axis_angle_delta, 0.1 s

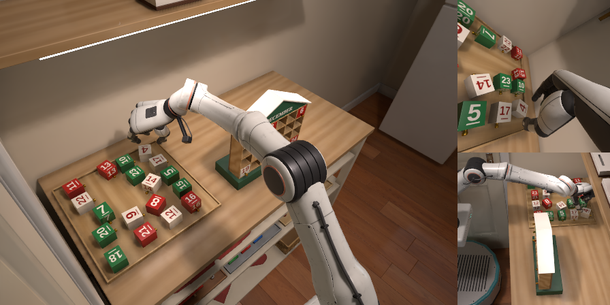R 874 81 107, 38 -10 -92, 46 88 9, 31, tips 22 30 176, 22 103 178, 9 62 105, -14 57 94, -30 55 84. Base. Camera 89 345 852, 55 -44 -71, -58 -81 6

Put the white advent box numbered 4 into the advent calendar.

position: 2.4 1.2 -2.2; rotation: -0.71 -0.36 0.61 7.8; gripper: 3.1; thumb: 0.0 0.0 0.0; index: 0.0 0.0 0.0; middle: 0.0 0.0 0.0; ring: 0.0 0.0 0.0; little: 0.0 0.0 -0.1
base: 0.0 0.0 0.0
